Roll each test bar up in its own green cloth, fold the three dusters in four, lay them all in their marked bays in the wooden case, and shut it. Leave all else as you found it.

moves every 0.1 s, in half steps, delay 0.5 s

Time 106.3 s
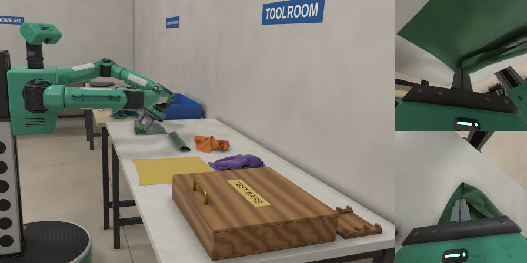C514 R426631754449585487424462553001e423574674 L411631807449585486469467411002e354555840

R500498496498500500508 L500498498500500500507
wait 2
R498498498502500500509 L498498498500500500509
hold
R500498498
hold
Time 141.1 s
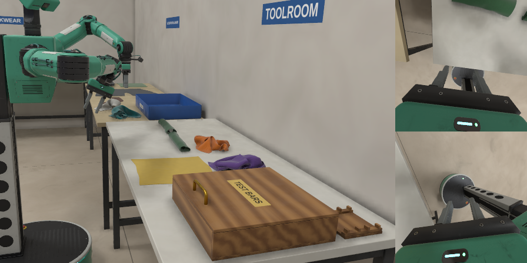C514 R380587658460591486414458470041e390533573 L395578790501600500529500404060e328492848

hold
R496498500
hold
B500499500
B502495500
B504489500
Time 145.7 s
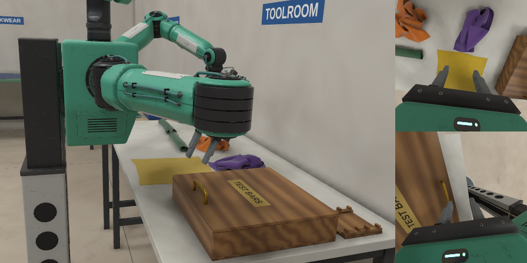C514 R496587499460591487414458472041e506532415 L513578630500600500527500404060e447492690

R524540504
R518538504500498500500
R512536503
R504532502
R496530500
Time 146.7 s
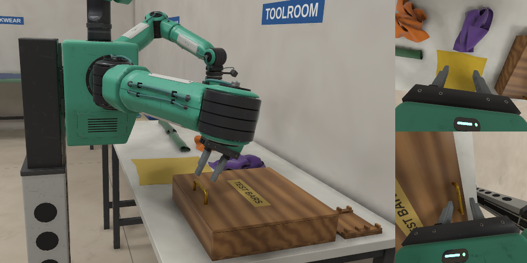C514 R502601500459590486414457471041e509537417 L513578630501600500527500404060e447492690

R494510499
hold
hold
R498498500500500498460
R498498500500500498460
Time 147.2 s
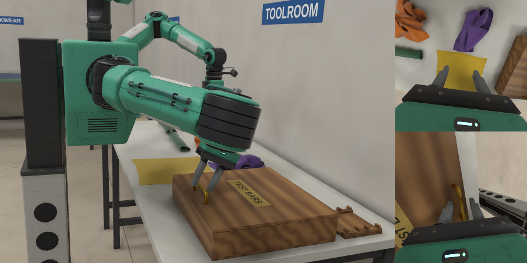C514 R500608500460590486414457471041e509540417 L513578630501600500527500404060e447492690

R498498500500500500460
R498498500500500500479
hold
hold
hold
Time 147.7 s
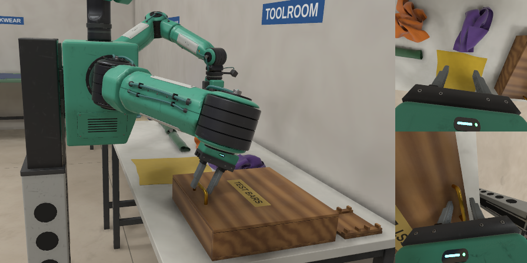C514 R500609499460591486414458471031e508540417 L513578630501600500527500404060e447492690

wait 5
R500494502
R502488502
R502480502
R504476502
R506470503502500496500e502482502
R506464503
R508460503502500496500
R510460505
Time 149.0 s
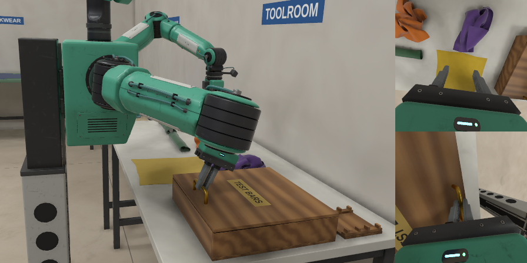C514 R500608499460591486414458471010e509540417 L513578630501600500527500404060e447492690

R506474503
R504488502
R502496502
hold
R502494502
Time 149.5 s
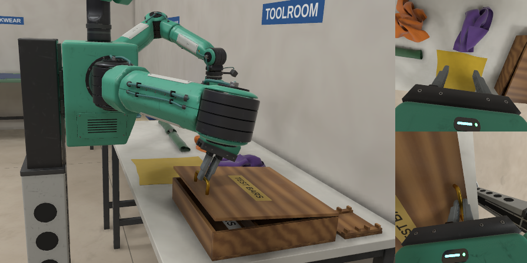C514 R501601500461591487414459471010e508537416 L513578630501600500527500404060e447492690

R506480503500500496500
R512464505502500496500
R519448508501500494500
R525438510501500494500
R533430513503500494500
R539426515503500494500
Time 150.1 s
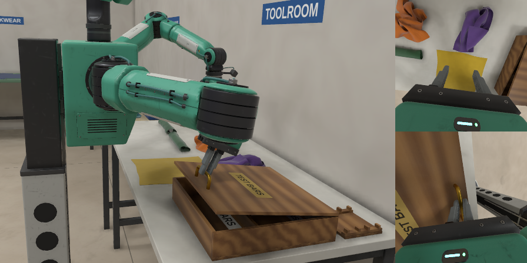C514 R502598500461591487414459471010e508536416 L513578630501600500527500404060e447492690

R544426516503500492500
R548430518503500492500e518470520
R552434519503500492500e518466520
R556436521503500492500
R560442523503498490500
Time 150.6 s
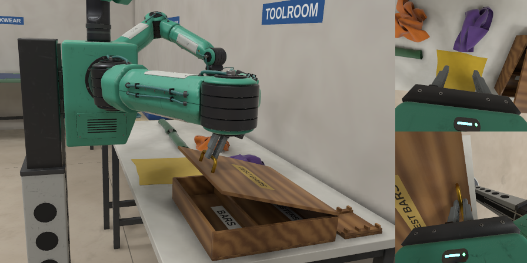C514 R506584502464592488412462471010e509532417 L513578630501600500527500404060e447492690

R564446522503498490500
R564452522505500491500
R558462521505500491500
R539482515
hold
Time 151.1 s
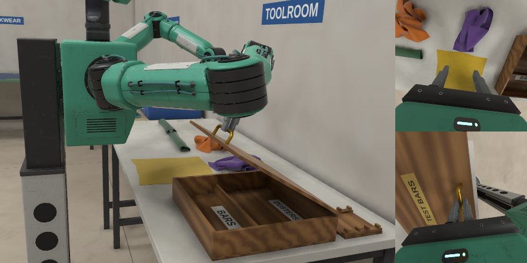C514 R518566505468594489411466471010e514524422 L513578630501600500527500404060e448492690

hold
hold
R515494507
R525478510504500496500e501476506
R537468515e501454516
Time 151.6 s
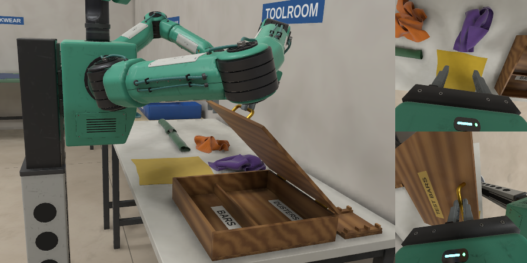C514 R530553510472595490410470470010e519519429 L513578630501600500527500404060e448492690

R548462518503498494500e504448524
R558460523503498492500e511452533
R566458524503498492500e514450541
R571462526503498494500e514452545
R573466526503498494500e512454547
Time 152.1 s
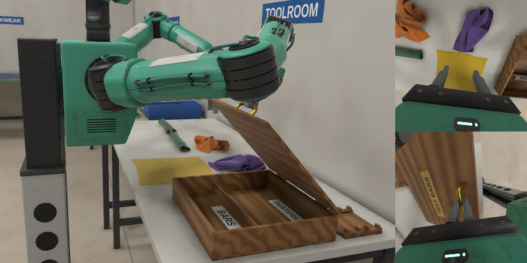C514 R533551511472596491409471470010e519517430 L513578630501600500527500404060e448492690

R573470528503498494500e517464551
R568474524503498494500e521480550
R542484516
R513492507
hold
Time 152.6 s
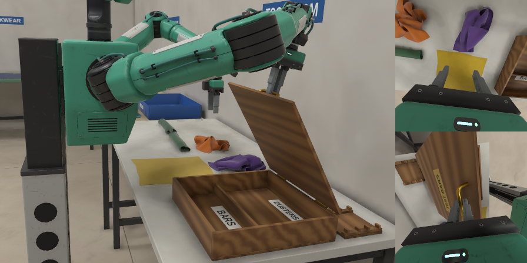C514 R550541516477597492408476470010e521504438 L513578630501600500527500404060e447492690

hold
R523492510502498498500
R554486519502498496500
R571486526504498496500
R575490527503498494500e523494560
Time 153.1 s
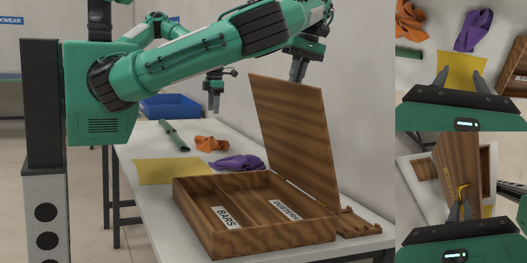C514 R564537521480598493407479470010e524498447 L513578630501600500527500404060e447492690

R571492526503498494500e521494560
R564496522503498494500e521500558
R558498521503498494500e519504557
R552500517
R544500516
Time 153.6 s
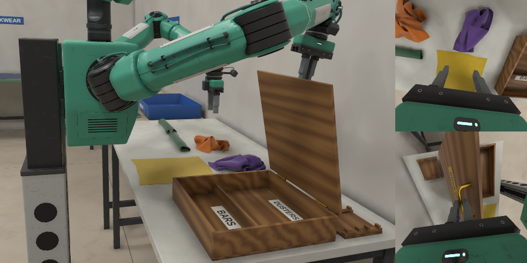C514 R573535524482598494407481469010e528498454 L513578630501600500527500404060e447492690

R537500515502498498500
R529500511
R521500508
R510494505502498498500
R502492502
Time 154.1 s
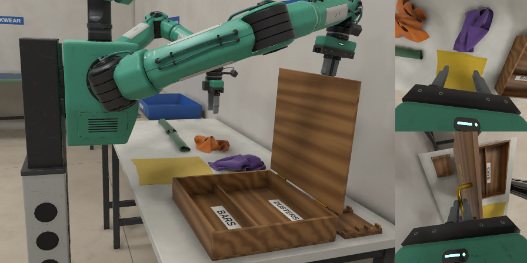C514 R591535530486599495406485469010e532498469 L513578630501600500527500404060e447492690

hold
hold
R496494500500498500510
R496494500500498500508
hold
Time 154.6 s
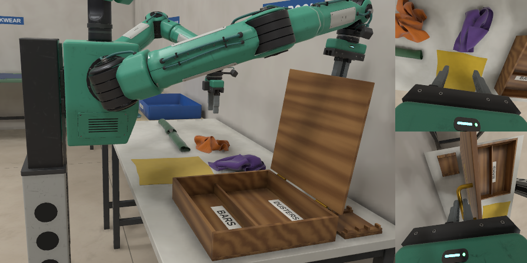C514 R599537533486599495406486469010e535500477 L513578630501600500527500404060e447492690

hold
R498502498500500500514
hold
hold
hold
hold
